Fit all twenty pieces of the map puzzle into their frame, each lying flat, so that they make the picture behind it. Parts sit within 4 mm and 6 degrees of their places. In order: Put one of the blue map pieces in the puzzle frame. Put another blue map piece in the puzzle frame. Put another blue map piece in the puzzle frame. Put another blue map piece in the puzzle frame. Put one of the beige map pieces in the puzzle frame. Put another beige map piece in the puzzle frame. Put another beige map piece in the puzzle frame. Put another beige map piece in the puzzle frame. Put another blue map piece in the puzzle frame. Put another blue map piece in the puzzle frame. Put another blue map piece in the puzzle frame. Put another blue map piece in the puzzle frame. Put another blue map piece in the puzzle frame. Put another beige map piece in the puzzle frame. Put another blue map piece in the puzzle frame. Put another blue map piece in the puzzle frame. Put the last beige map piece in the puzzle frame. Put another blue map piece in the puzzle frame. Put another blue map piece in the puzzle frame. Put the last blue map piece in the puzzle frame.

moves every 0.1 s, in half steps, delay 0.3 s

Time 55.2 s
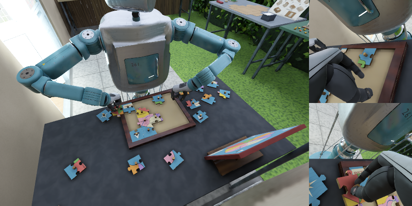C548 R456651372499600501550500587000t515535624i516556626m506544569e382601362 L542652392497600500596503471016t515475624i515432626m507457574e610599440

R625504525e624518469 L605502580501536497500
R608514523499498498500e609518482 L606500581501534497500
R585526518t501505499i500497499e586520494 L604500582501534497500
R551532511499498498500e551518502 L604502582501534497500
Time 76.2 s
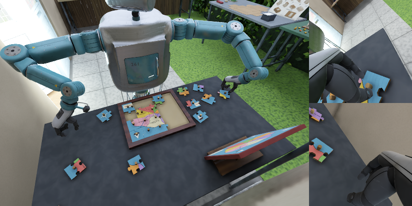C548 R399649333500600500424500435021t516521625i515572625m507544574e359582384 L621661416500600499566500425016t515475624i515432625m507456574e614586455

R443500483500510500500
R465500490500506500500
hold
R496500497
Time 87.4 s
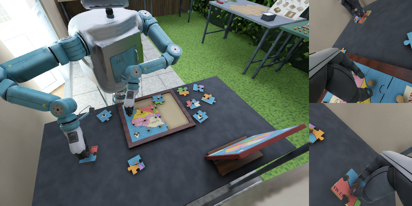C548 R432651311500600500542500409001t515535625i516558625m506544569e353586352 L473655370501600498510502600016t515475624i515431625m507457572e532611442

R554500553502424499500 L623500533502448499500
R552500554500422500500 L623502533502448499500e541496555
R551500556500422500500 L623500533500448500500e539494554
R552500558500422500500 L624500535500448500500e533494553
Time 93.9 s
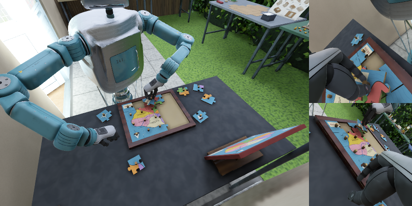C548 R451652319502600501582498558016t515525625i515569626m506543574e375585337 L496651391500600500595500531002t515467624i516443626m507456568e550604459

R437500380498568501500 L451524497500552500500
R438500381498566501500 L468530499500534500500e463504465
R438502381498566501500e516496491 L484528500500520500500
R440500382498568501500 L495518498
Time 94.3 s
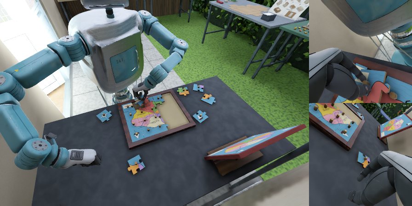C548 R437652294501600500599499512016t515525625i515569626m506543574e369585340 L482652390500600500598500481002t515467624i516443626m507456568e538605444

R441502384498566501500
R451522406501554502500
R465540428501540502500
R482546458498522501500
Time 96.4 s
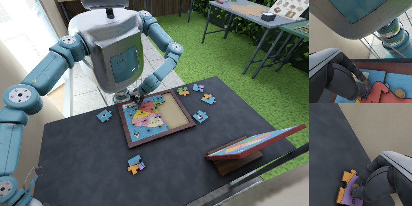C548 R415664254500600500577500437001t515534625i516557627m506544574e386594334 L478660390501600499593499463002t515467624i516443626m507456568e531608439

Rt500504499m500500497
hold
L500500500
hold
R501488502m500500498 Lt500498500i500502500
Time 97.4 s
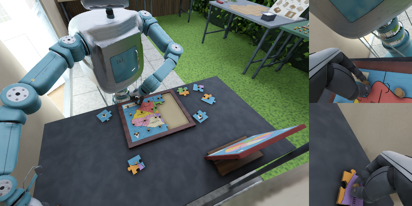C548 R415661254500600500578500437001t515535624i516558626m506544568e382590334 L477661390501600499593499463003t515467624i516443626m507456568e531608439

R586494599502482499500 L503488501t500508500i499490500m500500502
R589500602502482499500 L509466504500498500500t500506500m500501503
R589500602502482499500 L538454516500492500500t501503500m500501504
R588500603502482499500 L577458533500484500500m499501503
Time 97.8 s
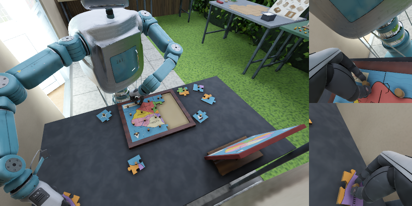C548 R428651269499600499583500444001t515535624i516558626m506544568e370585339 L477661390501600499593499463008t515470624i516440626m507456568e531608439

R588500603502482499500 L609472545500478500500m499500502e578484581
R589500602502482499500 L623488551500474500500m500500502e574486594
R589500602500482500500 L627496554501474502500e565492599
R587500601500482500500 L628502556501474502500e553494598
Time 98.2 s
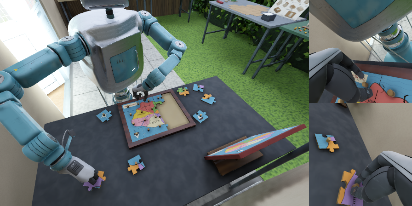C548 R445651287500600500589500454001t515535624i516558626m506544568e369584340 L485654393501600499595499469015t515475624i515432626m507457572e539605445

R587500601502482499500 L630502555502474499500
R587500601502484499500 L630500555502474499500
R587502601502484499500e570496478 L628500556500474500500
R587500598500482500500 L628500556500472500500
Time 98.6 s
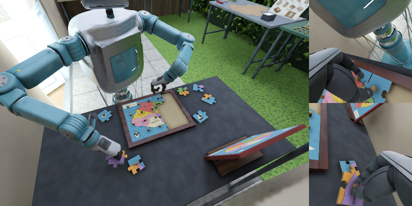C548 R466651310500600499594500467001t515535624i516558626m506544568e377584336 L515652405500600499599500490015t515475624i515431626m507457574e555603470

R587498598500482500500 L627500554500472500500
R587500601502482499500 L627502554502474499500e511486549
R586500599502482499500e599502494 L629502553502474499500e507482535
R586500599500482500500e605502500 L629500553500474500500e505484522
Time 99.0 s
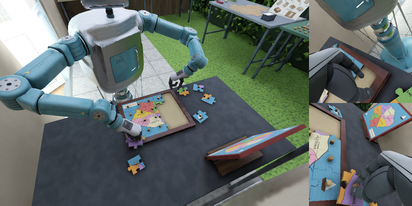C548 R482651328500600500597500478001t515535624i516558626m506544568e389584332 L539652414500600499600500507015t515475624i515431626m507457574e559601482

R586498599500484500500e609504509 L614512547500476500500
R586500599500484500500e609506516 L592532539502480499500
R577508588499484498500e599512523 L558544523502488499500
R562520573499486498500e580518525 L527542512
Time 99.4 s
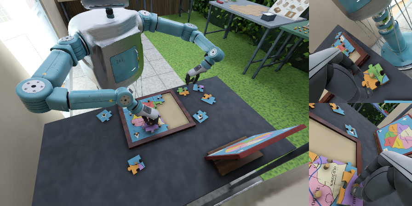C548 R501651349500600500600500490001t515535624i516558626m506544568e409584330 L566652425500600499597501526015t515475624i515431626m507457574e561599490

R543528550502492499500e554520521 L508528502501498497500
R522530524502496499500
R507524508t501504499i500495498 L499504498
R501510502
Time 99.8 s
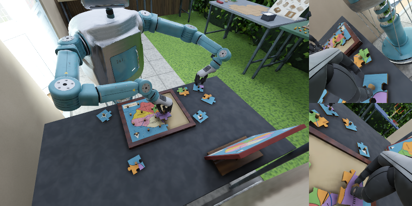C548 R518654368500600500600500502000t515535624i516558626m506544568e433588335 L580660431499600500594501535015t515475624i515431626m507457574e560601488

R500502500
hold
hold
L500500500t500497500i500505500
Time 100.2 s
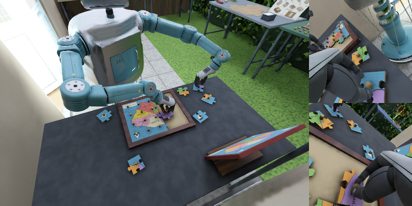C548 R520658370500600500600500503000t515534624i516557626m506544568e434590336 L580661431500600500593500536015t515475624i515431626m507457574e560601488

R500500500497500499500 L500504500t499495500i500507500
R500500500494500501500 L500510500t500495500i501507500
R501504502 L500512500t500495500i501507500
R500508500 L500510500t500496500i501507500
R500512500 L500508500t500496500i501507500
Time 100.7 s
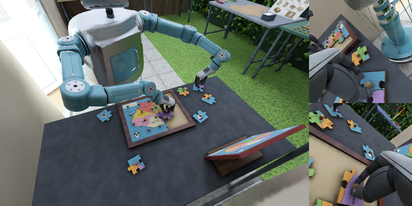C548 R520658370500600499600500503000t515534624i516557625m506544568e435590336 L580662431500600500593500536010t515471624i515436626m507457574e560601488

R500512500 L500508500t500496500i501508499
R499512503 L500508500t500499500i500504499
R499510503 Lt500496499i500505498m500500498
R500506500 Lm500500497
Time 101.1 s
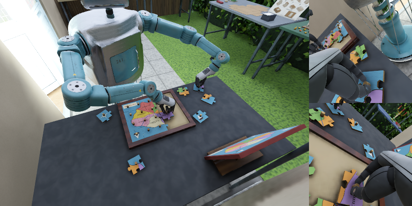C548 R520660370499600498600501503000t515534624i516557625m506544568e435591336 L580664431500600500593500536002t515467625i516443627m507457574e559602487

R500502500 Lm500500497
Lm500500497
hold
Rt501503499i501496499
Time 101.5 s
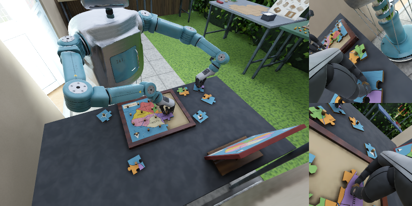C548 R520661370499600498600501503000t515534624i516557625m506544568e435592336 L580664431500600500593500536001t515467625i516445626m507457572e559603487

Rt500501500i500499500 L499486498m500499498
Rt500499500i500501500 L497466495498496501500
Rt500499500 L485442476498480501500
Rt500498500i500502500 L471430454500462500500
Rt500498500i499503500 L455448434500446500500
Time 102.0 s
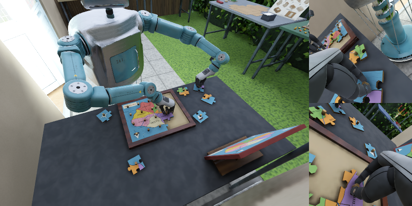C548 R520661371499600498600501503001t515534624i516558626m506544568e435592336 L580663431500600500593500536002t515467625i516445626m507456569e560601488

Rt500496500i499505500 L445478420500434500500e502494529
R496484500500496500500t500493500i499509500m500500502 L443498415500428500500
R488464500500492500500 L442500413500426500500
R459456500500474500500m500501503 L439500413498426501500
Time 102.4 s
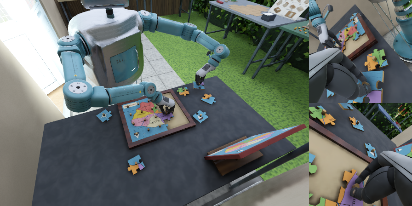C548 R520661371499600498600501503004t515532624i516559626m506544568e435592336 L575652422501600500582499557002t515467625i516445626m507456568e561599493

R422460499500450500500m500500502e428452473 L439500413498426501500
R399474498501436502500m500500502 L441500412498428501500
R390488498503430501500m500500502 L442500413497428499500
R387500498503426501500m500500502 L442502413499428498500
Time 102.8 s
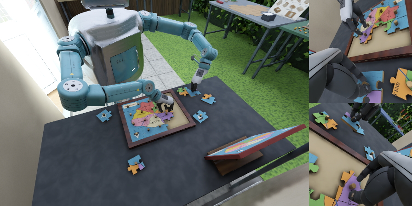C548 R514655371500600497599501517015t515526624i515568626m506544571e427585333 L560652403500600501537499593002t515467625i516445626m507456568e561598493

R385500499501424502500 L441502412499426498500
R384500500501424502500m500500502 L442498411497426499500
R383500502503424501500 L442498411497426499500
R382502500504422503500 L443500412499426498500
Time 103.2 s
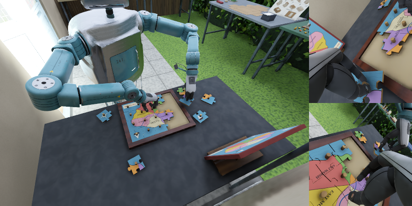C548 R495652371501600498582501557016t515525624i515569626m506544573e412582330 L549652387500600501493499600002t515467625i516445626m507456568e560598482

R382500500502422504500e448502505 L442502413499426498500
R382500500501422502500e454496507 L448510421499432498500
R382500500499424503500e459496509 L456522435500444500500
R381502499500424504500 L470530457502462499500
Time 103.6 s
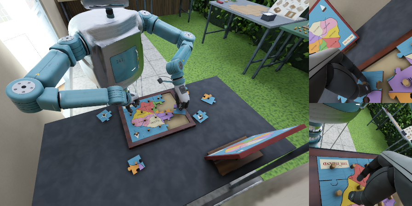C548 R468652371502600499535500594016t515525624i515569626m507544574e394585331 L535651367500600500438500579002t515467625i516445626m507456568e545602452

R383502498500424504500 L484532479502480499500
R397516499499432503500 L494522494499492498500
R418536499499446503500
R447546499499464503500 L500502500
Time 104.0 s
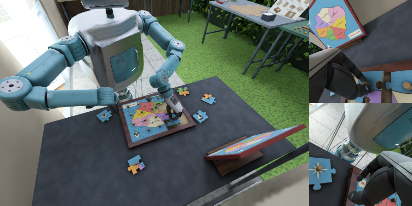C548 R443652372501600500481500598016t515525624i515569626m507544574e384585333 L527656355500600500415500553002t515467625i516445626m507456568e530605437

R475540500499482503500
R491526500
hold
hold
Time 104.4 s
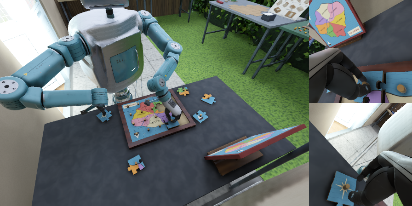C548 R428659372501600500450500586016t515525624i515569626m507544574e381588335 L527658355500600500414500551002t515467625i516445626m507456568e530605437

hold
R500502500t500504500i500495500
R500506500t500505500i500494500 L500502500502498499500
R500510500t500505500i500494500 L497502499502496499500
R500510500t500505500i501493500 L497504499
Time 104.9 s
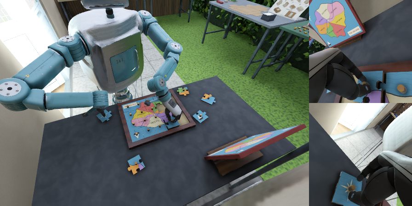C548 R428661372500600500449500586016t515525624i515569626m507544574e381588335 L527658355500600500414500551002t515467625i516445626m507456568e530605437

R500510500t500504500i501494500 L500508500
R500510500t500505500i501493500 L500512500
R500508500t500505500i501493500 L500512500
R500506500t500501499i500496499 L500512500500502500500
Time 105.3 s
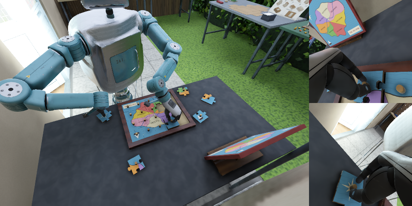C548 R428663372500600500449500586007t515531624i515562626m507544574e382589334 L526658355501600500413500550002t515467625i516445626m507456568e529605436

R500504500t501504499i501495498m500500498 L500508500
R500504500m500500497 L500504500
Rm500500497
Rt500504499m500500497
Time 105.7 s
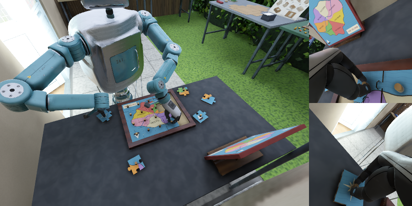C548 R428665372500600500449500586002t515533625i516556626m507544574e382589334 L526661355501600500414500551002t515467625i516445626m507456568e528607437

hold
R500496500m500500497 Lt501497499i501502499
R502476499500502500500 Lt500499500i500501500
R511454499500510500500 Lt500501500i500499500
R537438496500532500500e496474500 Lt500502500i500499500
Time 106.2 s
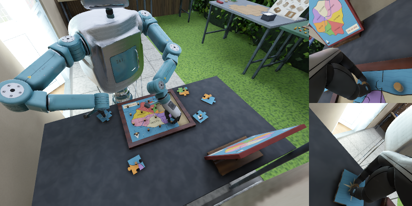C548 R428665372500600500449500586001t515533625i516556626m507544570e382589334 L526661355501600500414500551002t515467625i516445626m507456568e528607437

R562436496500554500500 Lt500502500i500498500
R577458495501570502500 Lt500503500i499497500
R583486494503576501500 L500496500t500506500i499492500m500500501
R585500493502578499500 L502480504500502500500t500508500i499489500m500500502
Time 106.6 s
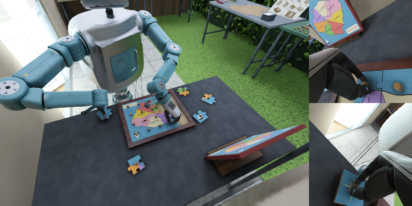C548 R431657372500600500458500591001t515533625i516556626m507544568e381586335 L526661355501600500414500551004t515468625i516443626m507456568e528607437

R585500493499578498500 L507462517500506500500t500504500
R585500493499578498500e514496497 L521456550500518500500m500500502e565482549
R586502494499578498500e518494495 L532464585500530500500m500500502e592484586
R587502493499578498500e524494494 L541480610500538500500i500500499
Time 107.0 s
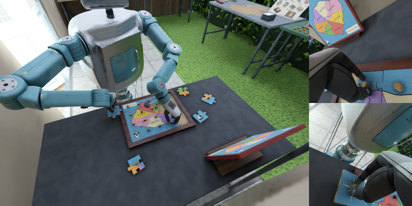C548 R450651370499600500516500599001t515533625i516556626m507544568e383585334 L526658355501600500414500552015t515475625i515434626m507456570e531606438

R586500494499578498500 L543492620501542502500m499500502
R581500495499576498500 L541500621503542501500t500499500
R579502494499572498500 L541502617503540501500m500500502
R579502494499572498500e553510492 L542502616501540502500
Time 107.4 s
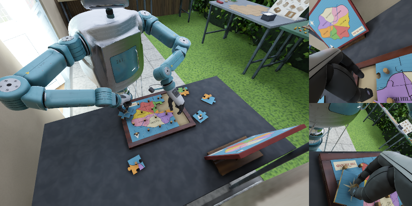C548 R466651368499600500561500579001t515533625i516556626m507544568e387584333 L533652370502600499425502566017t515476625i515431626m507456571e546603453

R581502495499574498500e561524494 L543502618501542502500m500501501e529474653
R584500495499576498500 L543502620501542502500e512466655
R587498493498578496500 L543502618501542502500e494462649
R587500493498578496500 L537520601501536502500
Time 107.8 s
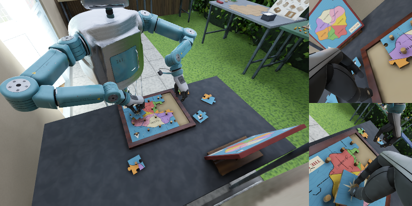C548 R482651366499600500593501537001t515533625i516556626m507544568e396584331 L542652394501600500448501585016t515475625i515432625m506456573e559602482

R587502493497578499500 L529538575501526502500
R587502492497580499500 L517546543501516502500
R587500492497580499500 L508538519
R587500493497578499500e622516552 L501522506
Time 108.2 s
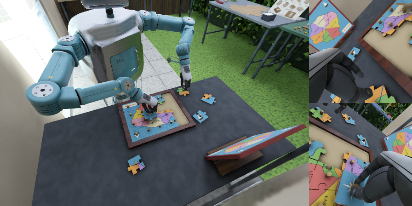C548 R500651365500600501599500483001t515533625i516556626m507544568e414590331 L551653418501600499474501597015t515475625i515432625m506457574e559596512

R587500493497578499500e619512565
R586500494497578499500e614512577 L500502500
R584502495497578499500e610512590
R577512495497572499500e598512597
